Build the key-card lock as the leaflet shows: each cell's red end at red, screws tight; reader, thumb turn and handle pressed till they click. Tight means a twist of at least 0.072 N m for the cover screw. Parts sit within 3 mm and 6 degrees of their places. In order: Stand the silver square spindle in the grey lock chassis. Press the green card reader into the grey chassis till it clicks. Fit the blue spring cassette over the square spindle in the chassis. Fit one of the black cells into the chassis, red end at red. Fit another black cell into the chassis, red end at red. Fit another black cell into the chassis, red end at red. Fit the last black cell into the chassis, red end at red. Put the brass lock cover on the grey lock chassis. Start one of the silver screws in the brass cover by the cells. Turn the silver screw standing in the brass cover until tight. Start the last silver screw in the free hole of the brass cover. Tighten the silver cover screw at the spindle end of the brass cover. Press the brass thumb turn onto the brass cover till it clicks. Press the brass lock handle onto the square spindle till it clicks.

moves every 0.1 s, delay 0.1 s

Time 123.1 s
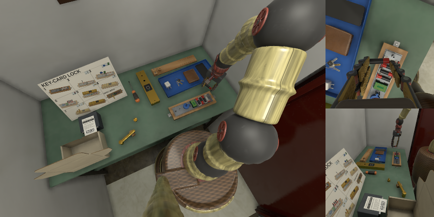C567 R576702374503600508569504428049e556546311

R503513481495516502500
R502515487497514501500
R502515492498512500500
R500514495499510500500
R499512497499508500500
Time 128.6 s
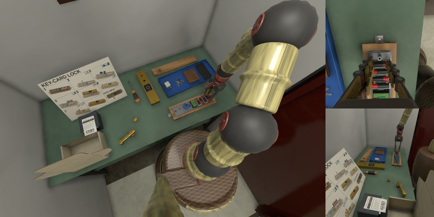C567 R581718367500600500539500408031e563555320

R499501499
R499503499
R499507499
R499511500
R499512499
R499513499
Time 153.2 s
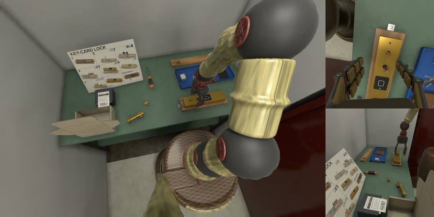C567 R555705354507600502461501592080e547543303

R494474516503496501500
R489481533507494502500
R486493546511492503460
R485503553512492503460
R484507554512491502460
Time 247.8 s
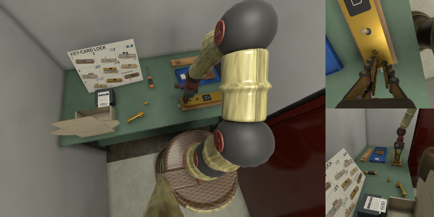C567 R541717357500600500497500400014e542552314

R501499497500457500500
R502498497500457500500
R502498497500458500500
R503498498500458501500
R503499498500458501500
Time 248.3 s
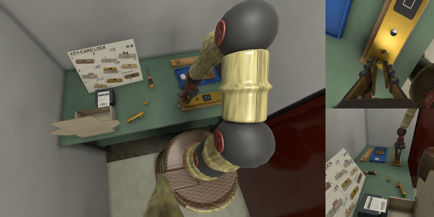C567 R541717356500600500568500426014e542551314

R503499499500458500500
R502499499501457500500
R502499499501457500500
R503499499500458500500
R503499500500459500500
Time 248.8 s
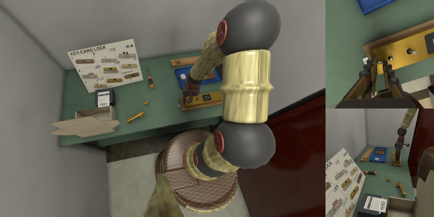C567 R542717356500600500600500494014e543551313

R503499500500460500500
R502499500500460500500
R502499500500462500500
R502499500500476500500
R501499500501491500500
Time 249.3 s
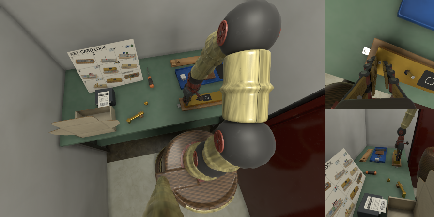C567 R543717356500600500578500562014e544552314

hold
R500499499500500500500
hold
hold
R501499499500500500493
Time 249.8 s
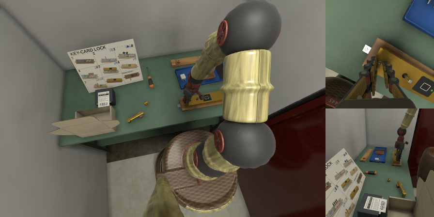C567 R543717357500600500573500568014e544552314

R501499499500500500493
R501499499500500500493
hold
R501499499501500500490
hold
R501499500500500500500
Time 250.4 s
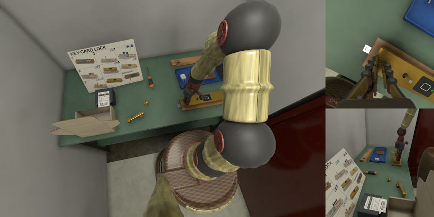C567 R543717356500600500573500568008e544552314

hold
R501499500500503500500
R500499499500517500500
R500499499500531500500
R499499498500539500500
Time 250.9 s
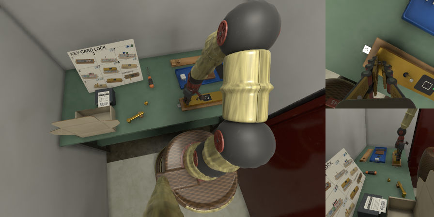C567 R543717356500600500579500561007e544552314

R499499499500540500500
R499499499500540500500
R499499499500540500500
R499499499500540500500
R499499499500540500500
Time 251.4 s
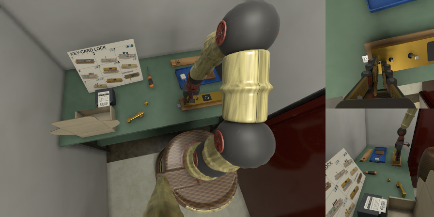C567 R542717356500600500600500494007e543552314

R499499500500541500500
R499499500500542500500
R500499500500543500500
R500499500500543500500
R500499500500542500500
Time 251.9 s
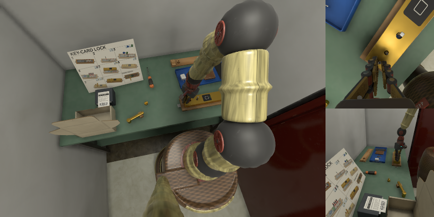C567 R541718356500600500575500433007e543552314

R500499500500542500500
R500499500500542500500
R501499500500542500500
R501499500500543500500
R501499500500543500500
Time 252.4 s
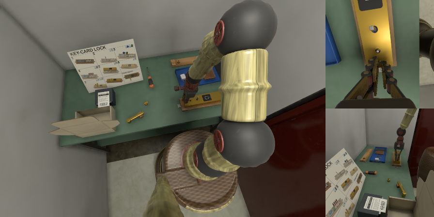C567 R541718357500600500501500400007e542552314

R501499500500542500500
R502499500500542500500
R502499500500543500500
R502499500500543500500
R502499499500543500500
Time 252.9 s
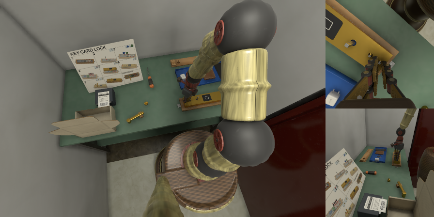C567 R541718358500600500431500428007e542552314

R502499499500540500500
R501499499500525500500
R501499498500510500500
R500499498
hold
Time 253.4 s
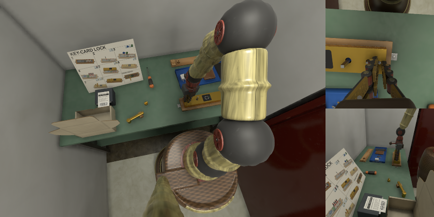C567 R542718359500600500404500473007e542552315

R500499498500500501510
R500499498500500501506
hold
R500499498500499500500
hold
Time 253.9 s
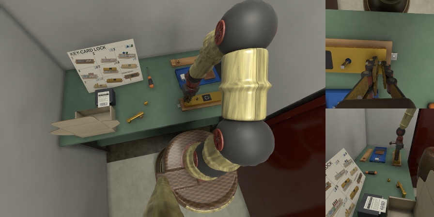C567 R542718359500600500404500474009e543552315

hold
R501500498500497500500
R500499498500483500500
R499499498500468500500
R499499498500461500500
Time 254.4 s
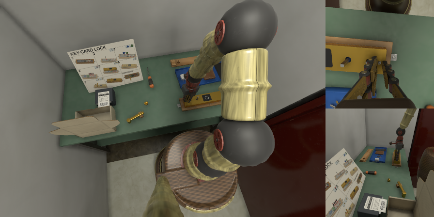C567 R542717359500600500407500464013e543552315

R500499498500460500500
R500499497500460500500
R500499497500459500500
R500499497500458500500
R500499498500458500500
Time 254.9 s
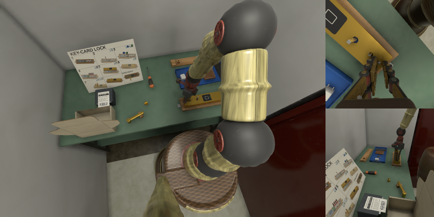C567 R541717358500600500453500412013e542552314

R501499497500458500500
R501498497500458500500
R501499497500458500500
R501499498500458500500
R502499498500457500500
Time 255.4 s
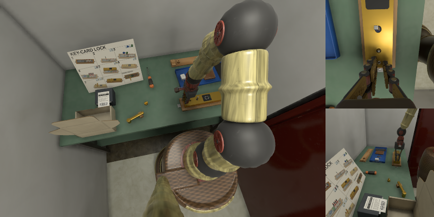C567 R541717357500600500527500404013e542552314

R503499498500457501500
R503499497500458500500
R503499498500458500500
R502499498500457500500
R502499499500458500500
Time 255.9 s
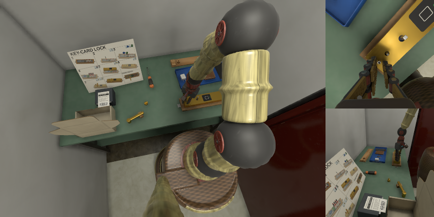C567 R542717356500600500587500450013e543552314

R503499500500458500500
R503499500500458500500
R503499499500459500500
R502499500500460500500
R502500500500459500500
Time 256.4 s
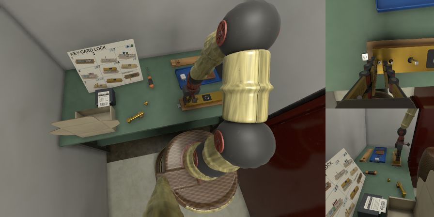C567 R543717356500600500597500524013e543552314

R502500501500462500500
R502500500500476500500
R501500500500491500500
hold
hold
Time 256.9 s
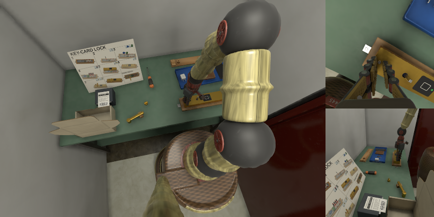C567 R543717357500600500573500568013e543552314

R500500499501500501493
R500500499501500501493
R500500499500501500493
hold
hold
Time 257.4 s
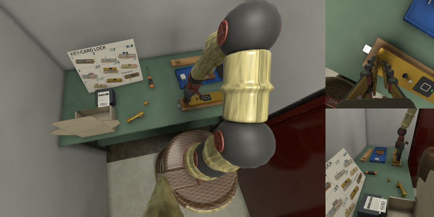C567 R543717357500600500573500568009e543552314

hold
hold
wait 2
R501499500500500500500
hold
hold
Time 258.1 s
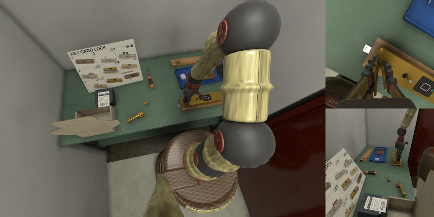C567 R543717356500600500573500569008e544552314

hold
hold
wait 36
R500499499501509500500
R500500499501525500500
R499500498500537500500
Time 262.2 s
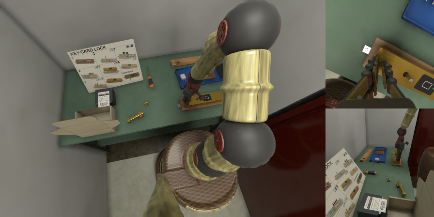C567 R543717356500600500579500561007e544552314

R499500499500542500500
R499500499500542500500
R499500499500542501500
R499500499500542501500
R499500499500542500500
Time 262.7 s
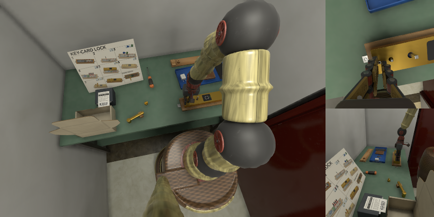C567 R542717356500600500600500492007e543552314

R499500500500541500500
R499500500500542500500
R499500500500542500500
R500500500500542500500
R500500500500542500500
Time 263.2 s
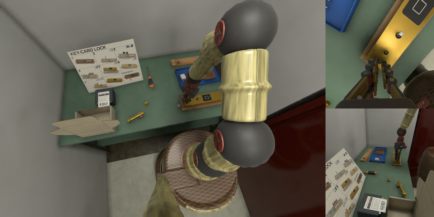C567 R541717357500600500568499427007e542552314

R500500500501542500500
R500500500501542500500
R501500500500542501500
R501500500500542501500
R501500500500542500500
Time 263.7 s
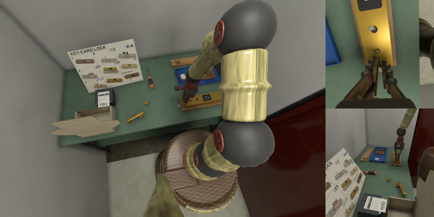C567 R541717357500600500500500400008e542552314

R501500500500542500500
R501500500500542500500
R502500500500542500500
R502500500500542500500
R502500500500542500500
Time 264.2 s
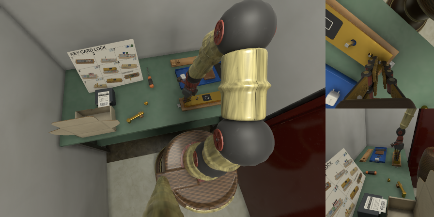C567 R541718359500600500431500427008e542552315

R502500499500542500500
R502499499500533500500
R501499499500517500500
hold
R500499498
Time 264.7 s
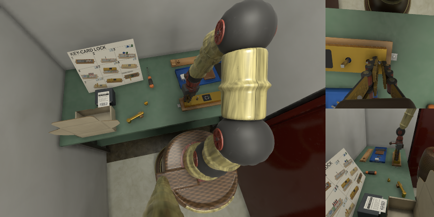C567 R542718359500600500404500472008e543552315

hold
R500499498500500500506
hold
hold
hold
hold
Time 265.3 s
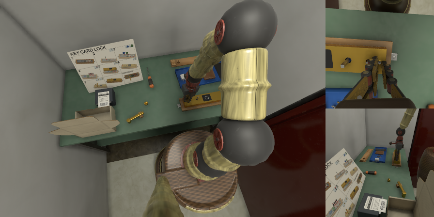C567 R542717359500600500404500472010e542552315

hold
R500500499500491500500
R500500498500475500500
R499500498500464500500
R499499497500460500500
